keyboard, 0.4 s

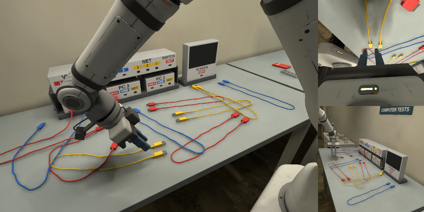R -59 344 359, 51 85 17, -31 0 95, 22. Camera 412, -2 53 85, 100 5 0

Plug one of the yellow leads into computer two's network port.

> d14 f13 w4
